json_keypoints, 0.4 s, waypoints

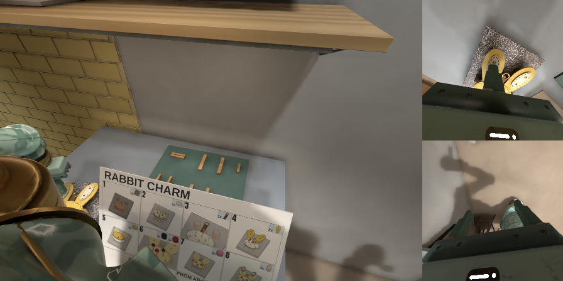R 334 -398 83, 21 1 -98, -83 -52 -18, 91. L 88 653 75, 0 -1 -100, 81 -58 1, 0. Base. Head 40 41. Camera 115 54 605, 58 48 -66, 64 -77 0
{"right": {"points": [309.0, -398.8, 200.5, 380.0, -369.0, 93.2, 287.8, -426.6, 73.1]}, "left": {"points": [87.8, 653.4, 195.0, 96.3, 646.9, 75.0, 80.0, 658.6, 74.9]}, "base": [0.0, 0.0, 0.000], "head": [0.699, 0.721]}

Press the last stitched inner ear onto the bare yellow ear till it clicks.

{"right": {"points": [309.2, -398.6, 200.2, 380.2, -368.8, 92.8, 287.9, -426.4, 72.8]}, "left": {"points": [87.9, 650.6, 215.6, 112.5, 632.6, 95.8, 63.9, 667.6, 95.4]}, "base": [-0.1, 0.0, 0.000], "head": [0.696, 0.721]}
